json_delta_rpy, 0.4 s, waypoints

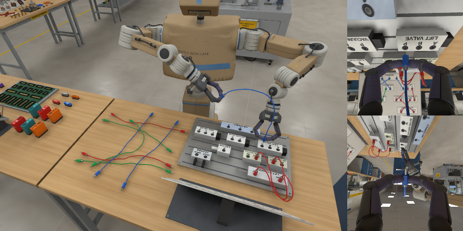R 415 144 283, 7 79 -61, -100 8 0, 7, tips 0 -10 130, 0 13 130. L 456 361 86, 46 -8 -88, 14 99 -1, 7, tips 0 13 129, 0 -11 130. Base. Camera 1177 97 871, -72 -16 -68, -19 98 -4

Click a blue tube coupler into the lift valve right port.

{"right": {"position": {"x": 0.1, "y": -0.1, "z": 0.1}, "grip": 0.00, "thumb": {"thumb_x": 0.0, "thumb_y": 16.0, "thumb_z": -12.1}, "index": {"index_x": 0.0, "index_y": -23.9, "index_z": -17.7}}, "left": {"position": {"x": 4.6, "y": -1.9, "z": -12.2}, "grip": 0.00, "thumb": {"thumb_x": 0.0, "thumb_y": -14.9, "thumb_z": -10.2}, "index": {"index_x": 0.0, "index_y": 24.5, "index_z": -18.4}}, "base": {"forward": -0.3, "left": -0.1, "turn_left": 0.0}}
